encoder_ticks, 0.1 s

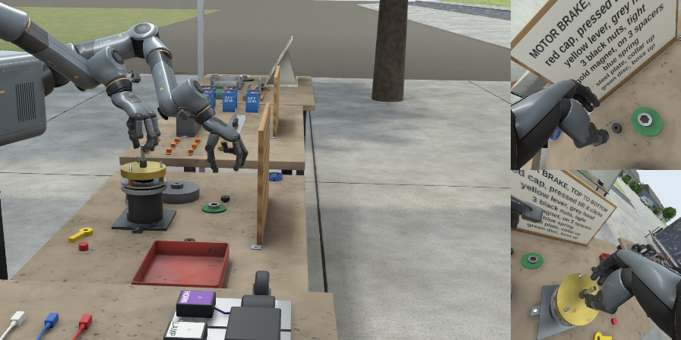R joints 130 46 -115 118 82 -63 113, 553 3 206, 0 1 -100, 97 -26 0, 30, tips 17 24 124, 26 70 124, 6 70 125, -13 40 66. L joints 98 69 -111 106 59 -53 90, 664 239 110, 0 0 -100, -95 -30 0, 48, tips 17 -15 123, 27 -79 124, 6 -79 124, -13 -40 67. Torso joints 542. Base. Camera 1490 -1343 591, -40 87 -27, 91 42 1
3523,2566,743,3391,2980,1332,3333,30,17,24,124,26,70,124,6,70,125,-13,40,66,3163,2838,781,3252,2719,1446,3075,48,17,-15,123,27,-79,124,6,-79,124,-13,-40,67,542,0,0,2048

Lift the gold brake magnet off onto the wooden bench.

3492,2549,727,3396,2931,1346,3374,30,16,24,124,26,70,125,6,70,125,-13,40,67,3163,2838,781,3252,2719,1446,3075,49,17,-14,123,27,-80,124,6,-79,124,-13,-41,66,542,0,0,2048
